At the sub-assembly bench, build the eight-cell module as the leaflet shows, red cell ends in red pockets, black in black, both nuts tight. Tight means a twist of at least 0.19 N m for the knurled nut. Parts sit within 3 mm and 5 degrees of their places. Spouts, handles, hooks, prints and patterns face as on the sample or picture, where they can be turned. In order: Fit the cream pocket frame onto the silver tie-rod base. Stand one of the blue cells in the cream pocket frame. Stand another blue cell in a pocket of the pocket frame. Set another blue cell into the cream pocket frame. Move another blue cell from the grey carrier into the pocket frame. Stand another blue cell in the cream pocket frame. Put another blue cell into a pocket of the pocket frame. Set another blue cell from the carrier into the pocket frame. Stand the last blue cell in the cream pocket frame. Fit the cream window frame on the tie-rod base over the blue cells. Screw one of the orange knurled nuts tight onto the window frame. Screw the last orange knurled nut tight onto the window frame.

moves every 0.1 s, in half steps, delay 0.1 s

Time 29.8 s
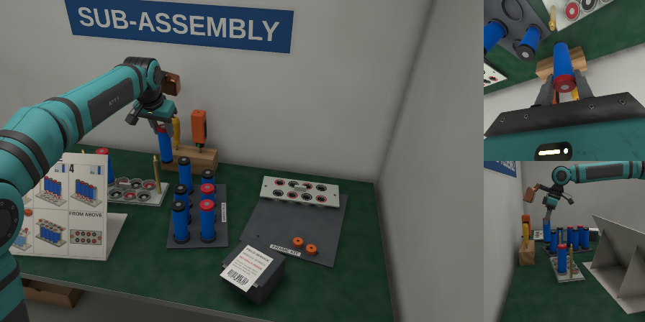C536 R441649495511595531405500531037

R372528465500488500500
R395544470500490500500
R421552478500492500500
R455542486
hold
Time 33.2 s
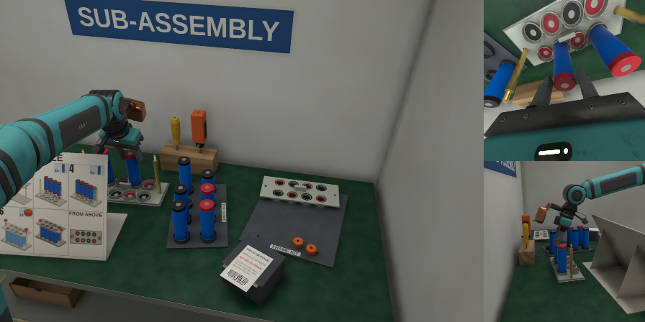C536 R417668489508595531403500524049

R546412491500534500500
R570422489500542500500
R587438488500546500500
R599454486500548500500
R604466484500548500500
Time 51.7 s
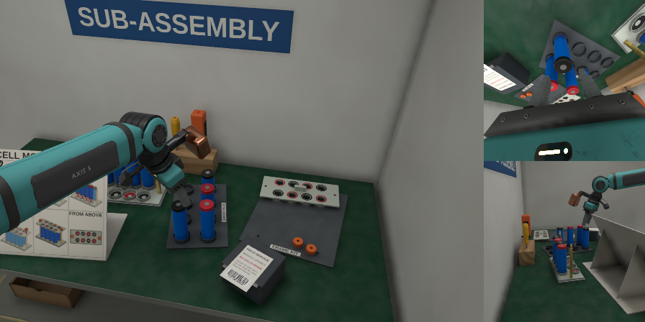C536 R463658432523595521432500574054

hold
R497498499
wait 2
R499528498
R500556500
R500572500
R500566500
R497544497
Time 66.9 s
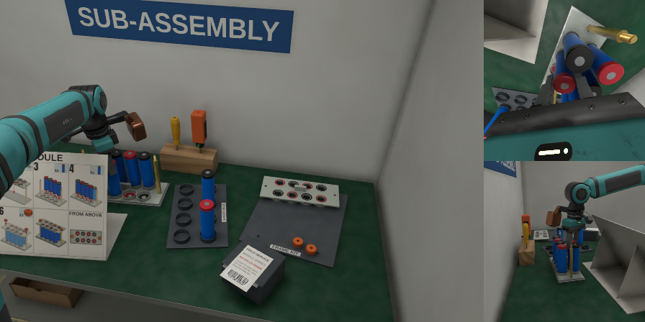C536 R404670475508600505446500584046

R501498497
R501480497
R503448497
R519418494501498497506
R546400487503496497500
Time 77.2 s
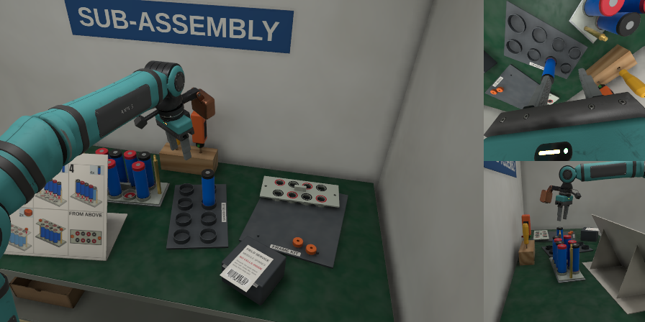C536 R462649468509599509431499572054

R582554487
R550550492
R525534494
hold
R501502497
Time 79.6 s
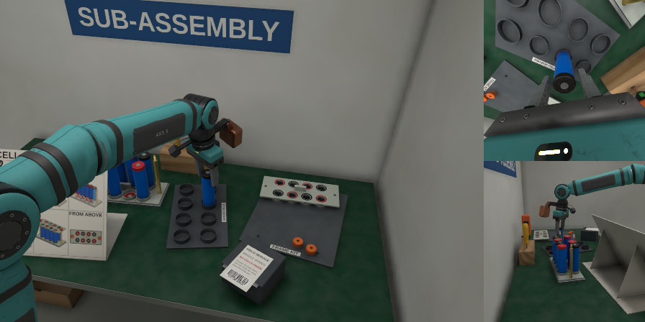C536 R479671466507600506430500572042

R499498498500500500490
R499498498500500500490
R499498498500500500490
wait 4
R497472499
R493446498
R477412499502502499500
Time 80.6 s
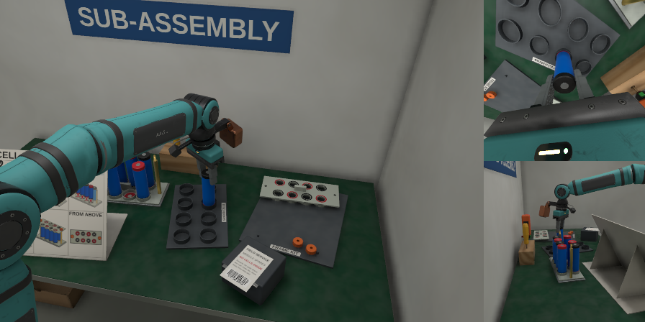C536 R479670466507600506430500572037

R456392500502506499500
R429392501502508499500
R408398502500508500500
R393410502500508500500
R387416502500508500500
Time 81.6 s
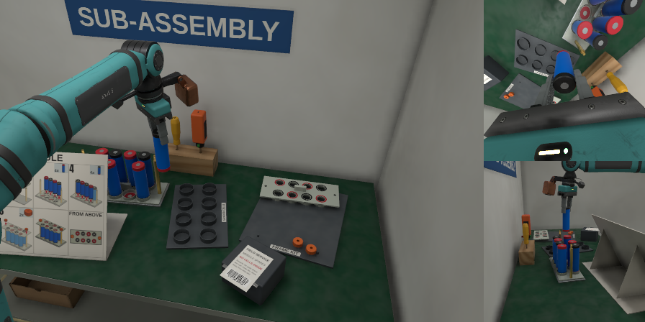C536 R444636468507600506438500578037

R374468521500508500500
R388490523500508500500
R406508521
R439512514
R468508506
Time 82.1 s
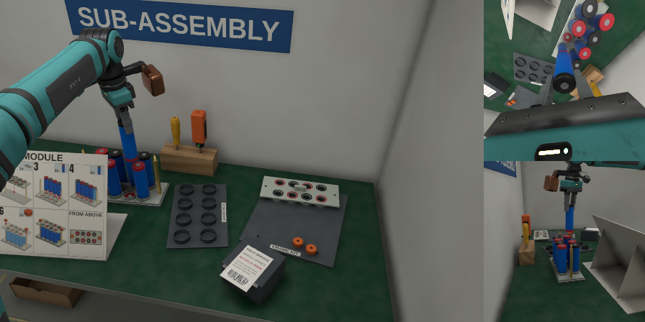C536 R422632472508599506442500581037

hold
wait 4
R501496497
R503496497
hold
hold
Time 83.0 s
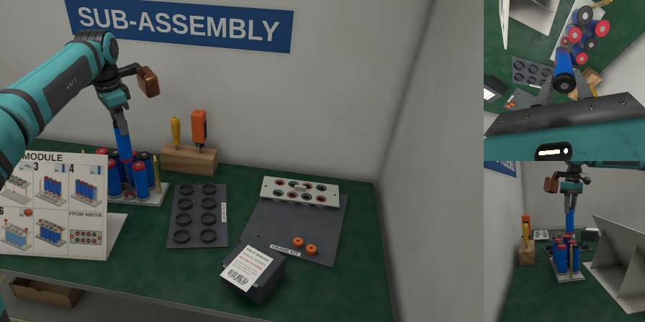C536 R419633473508600506442500582037

hold
hold
R484520503500508500500
R473550509501514502500
R472592510499514503500
R483618506
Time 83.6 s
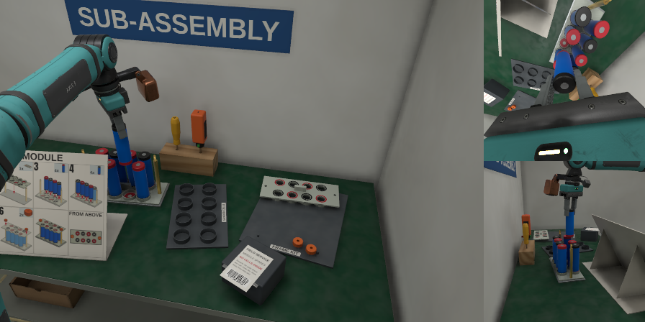C536 R417638474508600506446500584037

R494630500
R499626496
R499604496
R499580496
R499554498
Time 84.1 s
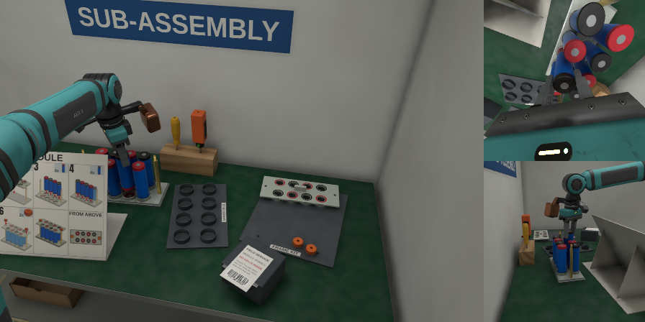C536 R416663474507600505448500585037

R501538497
R501522497
hold
hold
hold
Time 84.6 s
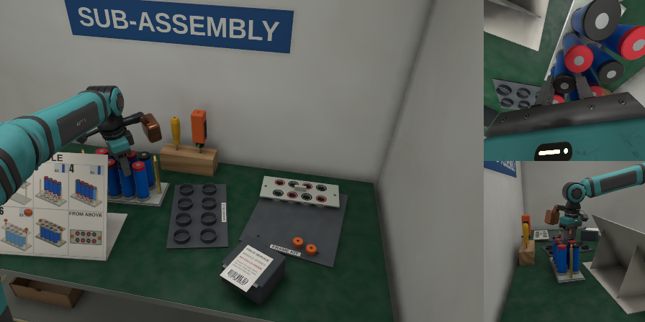C536 R416670474507600505448500585037

hold
R499500498500500500510
hold
hold
hold
R502480499
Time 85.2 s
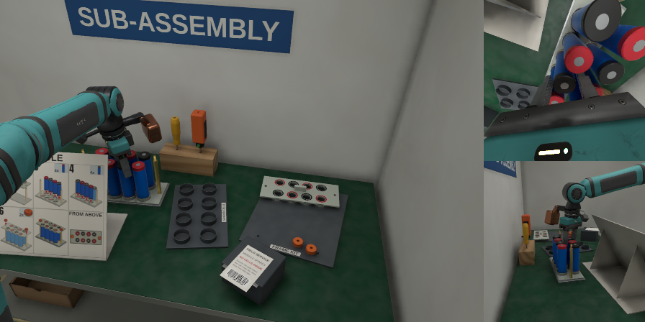C536 R416670474507600505448500585047

R506448498502498499500
R525420498501494497509
R556408498501486497500
R590418499501480497500
R618440500501478497500
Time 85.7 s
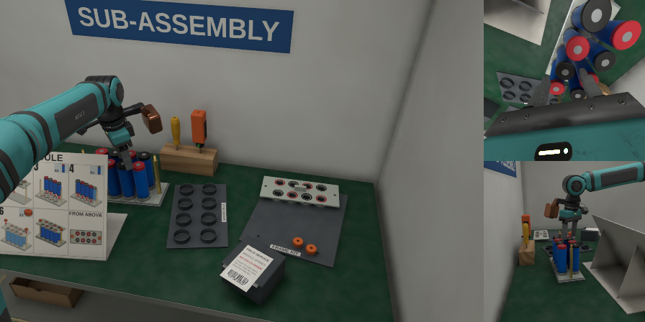C536 R419661474508600505445500584056

R633460499503478497500
R640476501503478497500
R642488501503476497500
R642498501503476497500
R644504500503476495500
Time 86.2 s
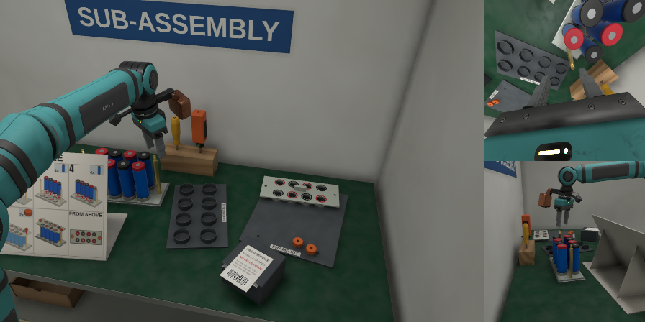C536 R444652475508599508433499574056

R642510501503478495500
R642514501503478495500
R640518501503478497500
R639518499503476497500
R639518499503476497500
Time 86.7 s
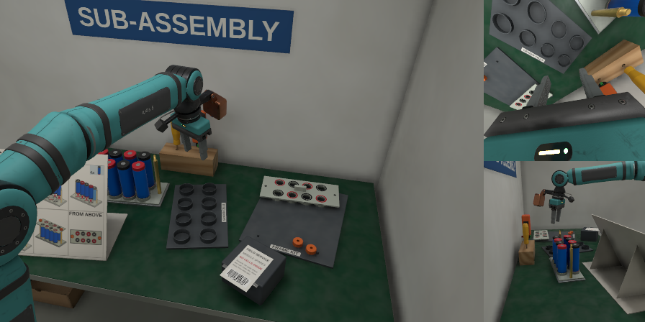C536 R472654476508599511422500562056

R641518499503476497500
R642516501505478496500
R639516499503478497500
R639516499503478497500
R638516502503476497500
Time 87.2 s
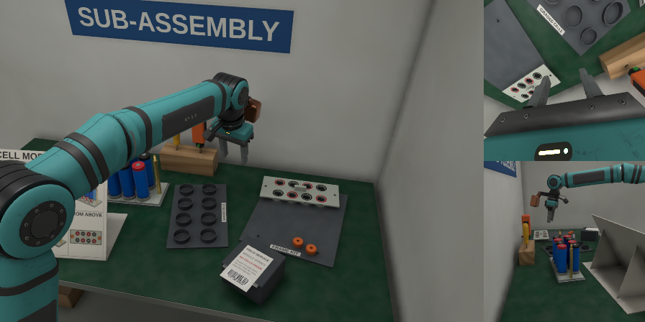C536 R501659476507599515413499548056

R639520504503476497500
R637522505503476497500
R637526505503478497500
R632534504504478499500
R628544505504478499500
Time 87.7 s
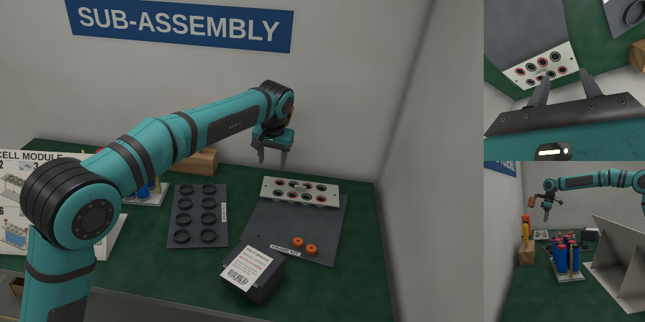C536 R529663477506598517406500533056

R609556503504478499500
R582566504503482497500
R549558502503486497500
R522538501
hold
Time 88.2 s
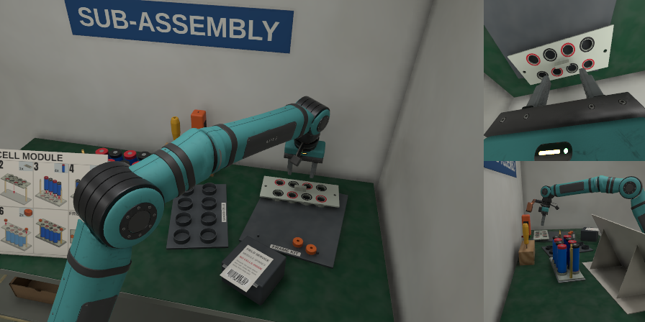C536 R550675478504598520402500520056

hold
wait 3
R497496499
R496494499
hold
hold
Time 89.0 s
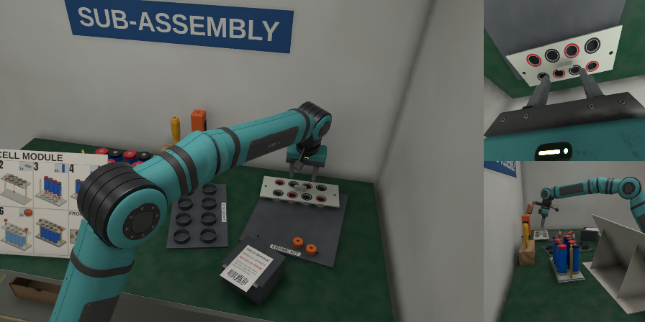C536 R551677478504598521402500518056

hold
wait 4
R498516507
R499536515
R499556517
R498564513
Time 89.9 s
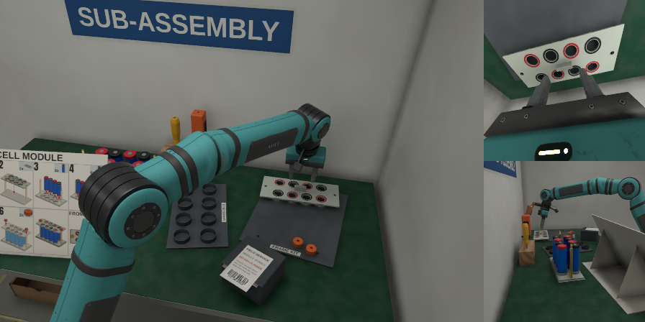C536 R551680480504598521402500518056

R498556507
R496544501
R498526501
hold
hold
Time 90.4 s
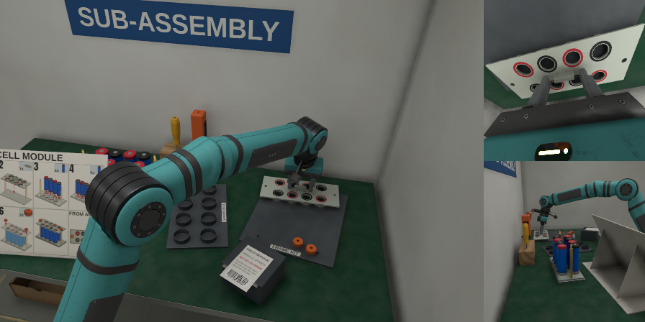C536 R551690481504598521402500518056

R497498499500500500460
R497498499500500500460
R497498499500500500460
R497496499500500500490
R499496498500500500490
R499496498500500500490
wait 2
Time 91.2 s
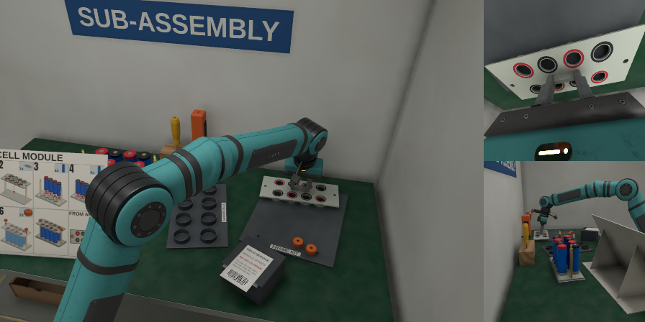C536 R551690481504598521402500518037

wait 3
R496468499
R489438499
R465406495500498500500
R435392490
R403396486
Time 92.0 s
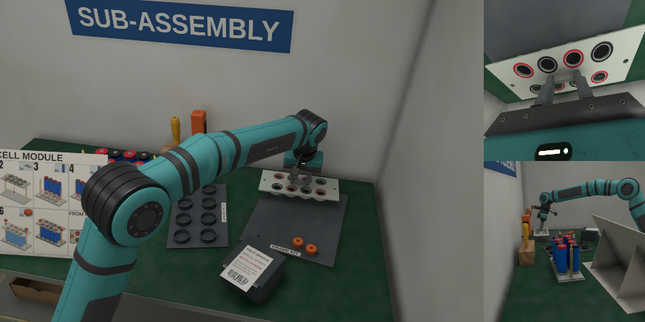C536 R548682481504598521402500518037

R379410486500498500500
R365426487500498500500
R359436489
R356440494500498500500
R355444496
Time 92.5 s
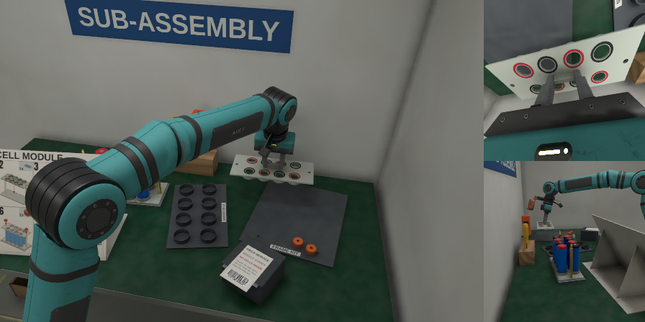C536 R524666479504598521401500517037

R355446501501496502500
R353448503
R355448507
R353450508500498500500
R353450508500498500500
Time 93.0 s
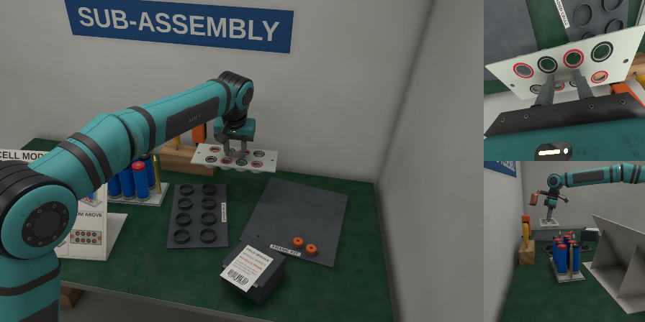C536 R496656479503598521401500515037

R352452506
R352454506501496502500
R351458504
R349460503
R349464503
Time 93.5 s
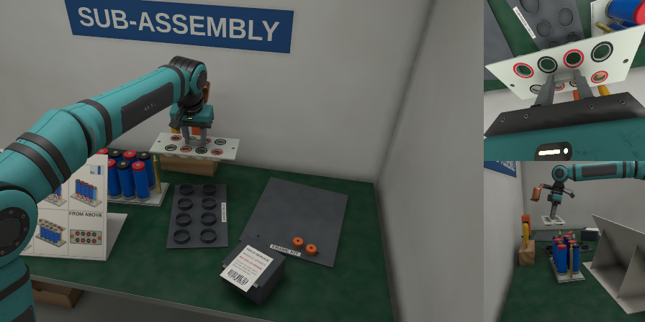C536 R466647480503598521401500513037

R349468503500498500500
R353474503
R365480501500496500500
R386486500
R424492500501498502500
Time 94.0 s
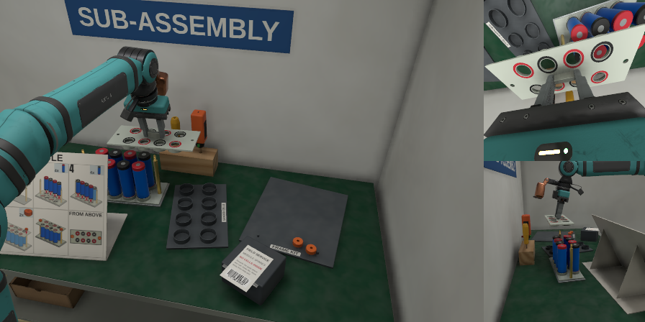C536 R437642481503598521401501512037

hold
R487496498
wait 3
R501496497
R503496497
hold
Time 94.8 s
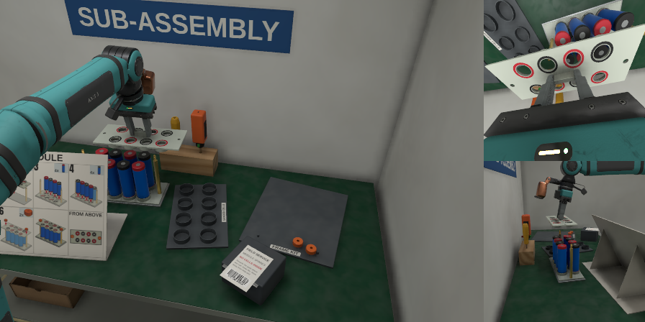C536 R430642481502598521401500511037

hold
hold
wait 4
R474504498
R445510500
R411522500
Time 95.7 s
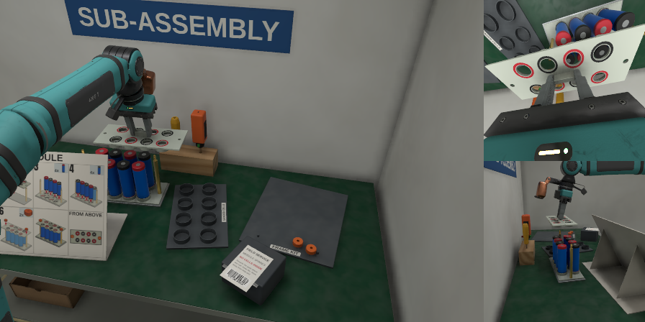C536 R430642481502598521401500511037

R397530501500498500500
R410540501
R430548500
R460546499
R480544498
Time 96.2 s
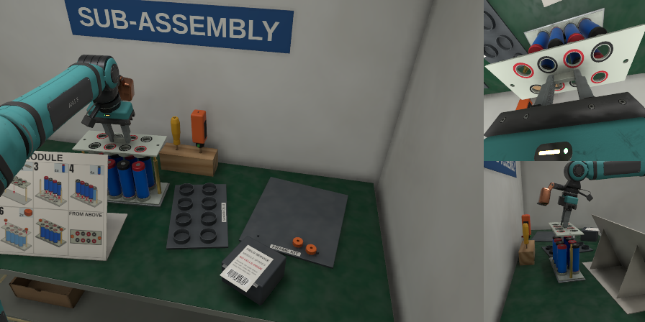C536 R413648482503598521401500511037

R495532497
R499522498
R501514497502500499500
R501510497
hold
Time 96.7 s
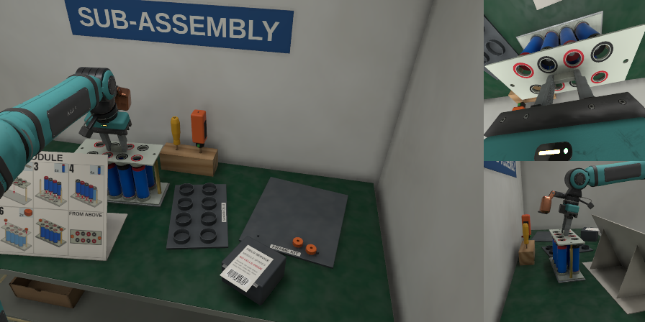C536 R410656482502598521401500511037

hold
R499498498
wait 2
R501504497
R501512497
R501518497
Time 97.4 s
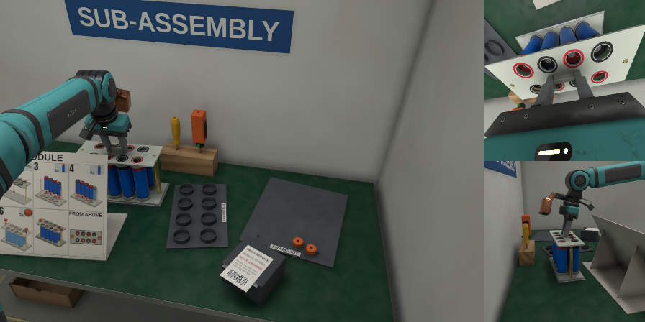C536 R410657482502598522401500511037

R499518498
R499512498
hold
hold
hold
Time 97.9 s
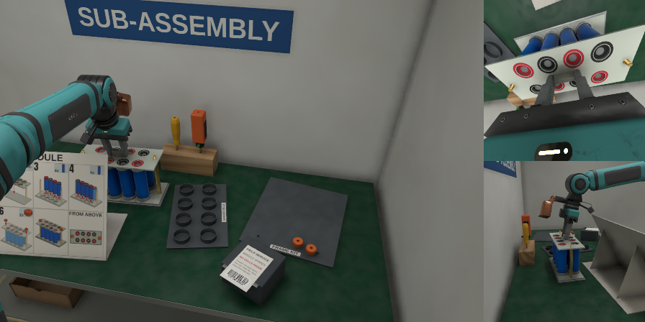C536 R410660482503598522401500511037

R499502498500500500515
hold
hold
R501498497
R503478497500498500500
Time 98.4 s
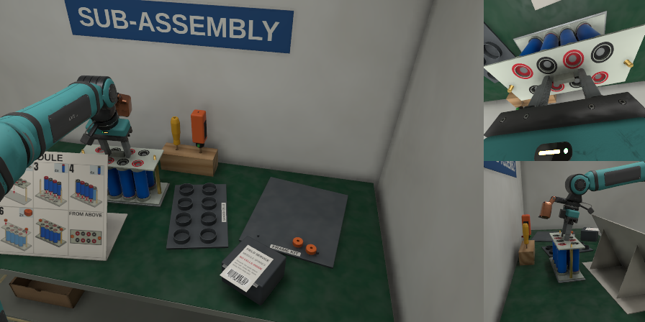C536 R410661482503598521401500511052

R507444496498494501500
R527420487498488501492
R562418471496480501500
R598438454496472501500
R623466446496468499500
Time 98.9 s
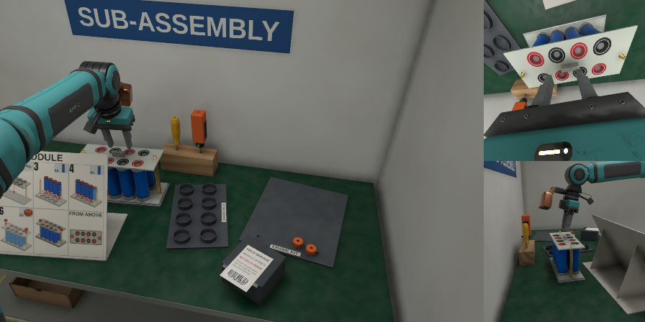C536 R415650479501598520400500504044

R633488443496468499500
R636504439495468497500
R636514439493468498500
R638520439493466498500
R636526439493466498500
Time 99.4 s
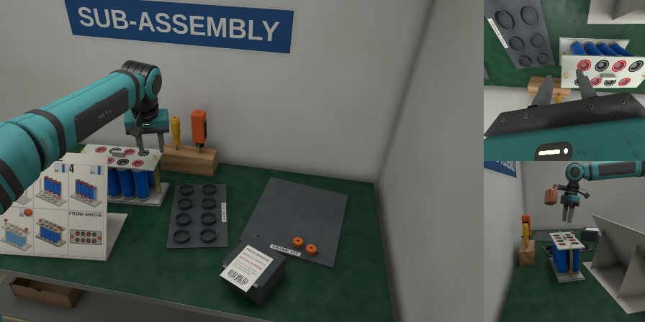C536 R442649468497599516402500481044

R636528439495466497500
R634530440494468496500
R634532440494468496500
R634532442494468496500
R636534441494468496500
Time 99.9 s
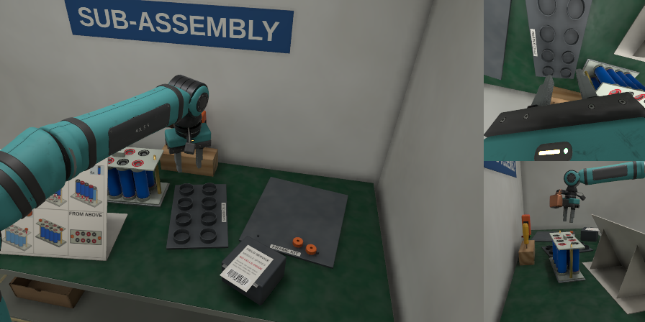C536 R469655457495599511409500459044

R636532441494468496500
R636532441494468496500
R634530442494466496500
R634530442494466494500
R634530442494466494500
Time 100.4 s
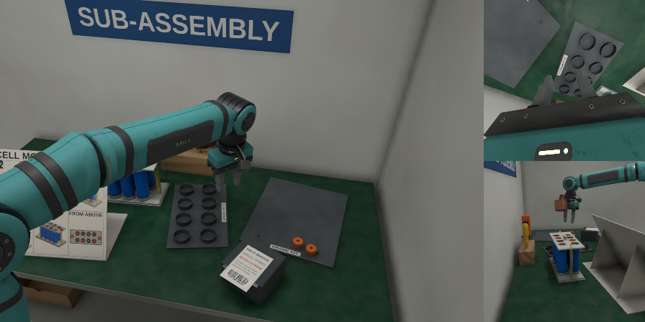C536 R497662445494600507421500439044

R634532442496468493500
R634536442496468493500
R633538443496468493500
R629546446496468493500
R626556447496468493500
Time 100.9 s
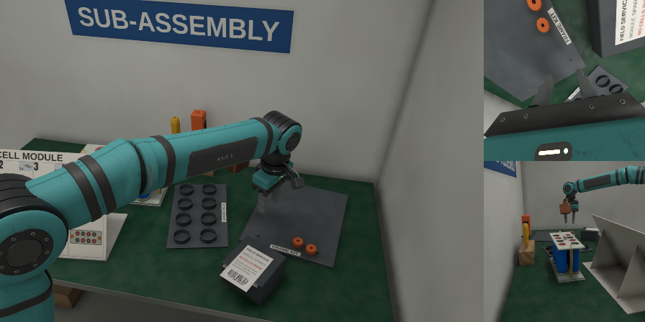C536 R524669434497600503437500422044

R609566455496470493500
R581574464496472495500
R550564479498480494500
R522542490499488496500
hold
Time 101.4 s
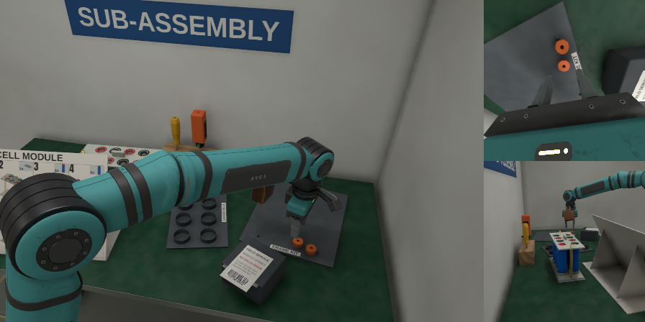C536 R542682427499600500453500412044

R499502498
hold
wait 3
R496498499
hold
hold
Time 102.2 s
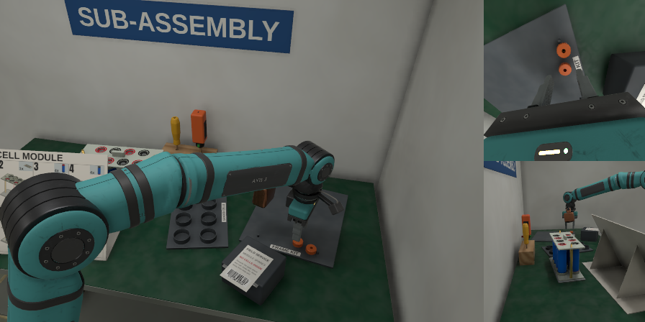C536 R543684426500600500454500411044

R497496499
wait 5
R497520499
R495542497
R495556497
R497552499
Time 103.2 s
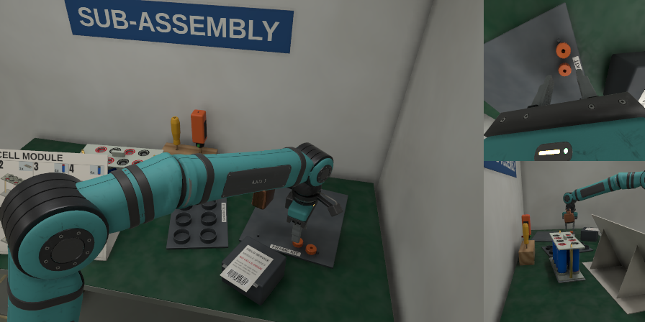C536 R543686426500600500454500411044

R497534499
hold
hold
R497496499500500500460
R497496499500500500460
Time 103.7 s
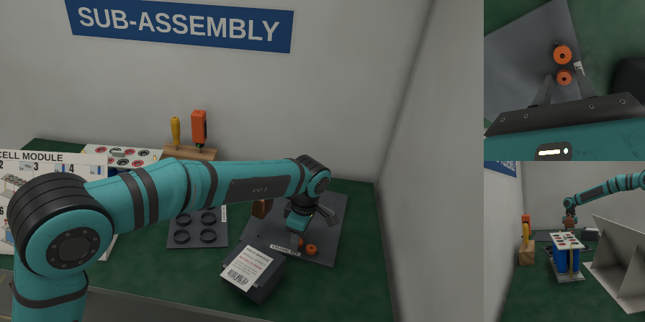C536 R542694426500600500454500411044

R499496498500500500460
R499498498500500500473
hold
hold
R496472501500496500500
R489444504500492500500
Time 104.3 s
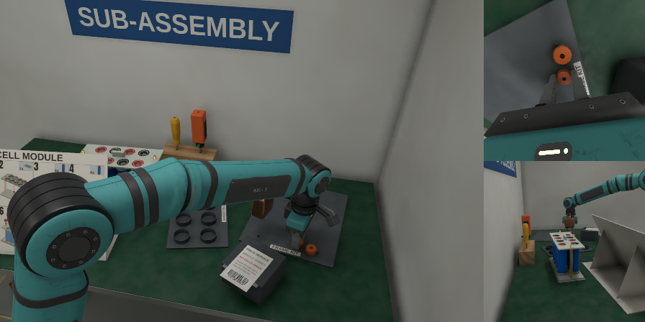C536 R543694426500600500454500411026

R469414515500484500500
R443402526500478500500
R418404538500472500500
R400412548500470500500
R391424554500470500500
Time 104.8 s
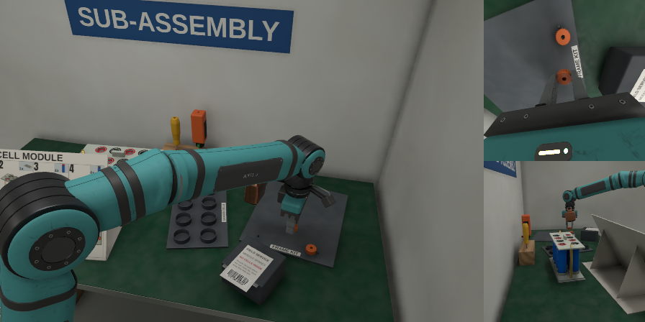C536 R536680430500600500464500407026

R386432555500470500500
R384436556500470500500
R382438557500468500500
R380438557503468501500
R380440557501468502500
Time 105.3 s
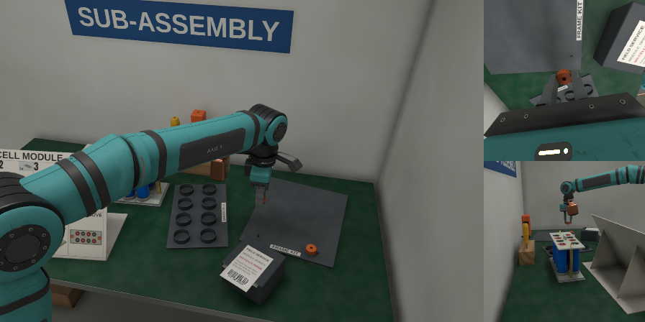C536 R514666441500600499484500401026

R382436557501468502500
R382436557500470500500
R384434558500470500500
R384436556502470499500
R384438556503468501500
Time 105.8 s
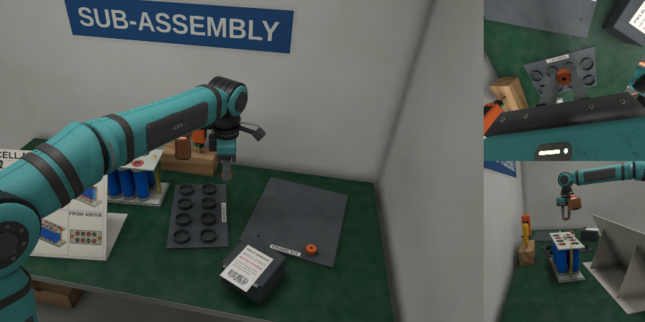C536 R490654452500600499506499400026

R382442557501468502500
R380446557501468502500
R377452561500470500500
R377460561500470500500
R375466561501470502500
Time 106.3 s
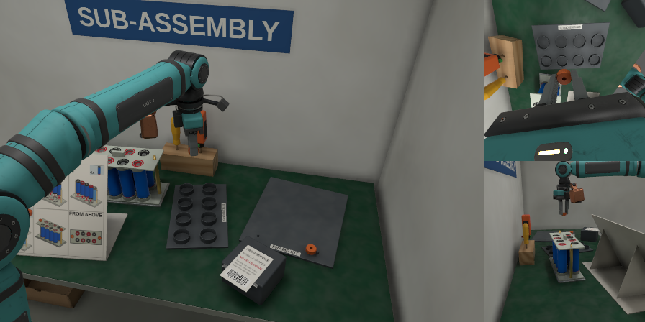C536 R467643464500600500528500404026

R375482561501468502500
R379496560501468502500
R400522548500472500500
R427540533501478502500
R460538518501486502500
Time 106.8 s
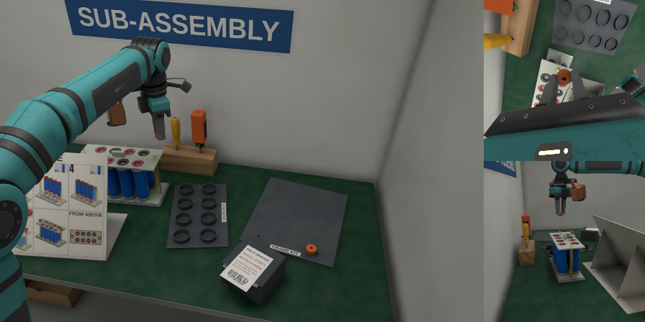C536 R443640476501600500547499412026

R483524506
hold
hold
hold
hold
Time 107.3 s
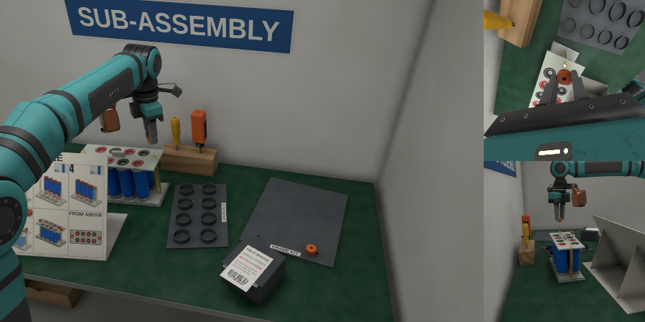C536 R438645479500600500553500415026

R499498498
hold
R501498497
hold
hold
hold
R499498498
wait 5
R499522496
R499546496
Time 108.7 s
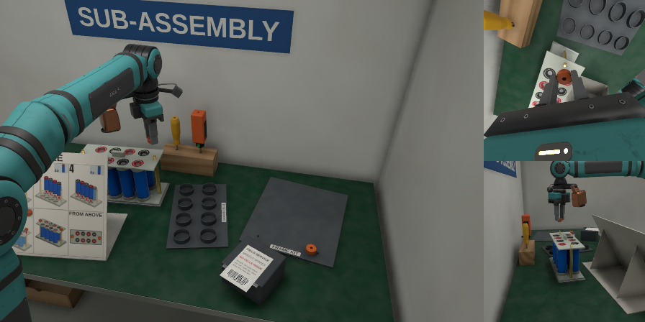C536 R438645479500600500553500415026

R499560496
R501554496
R501540496
R501528496
R499522498
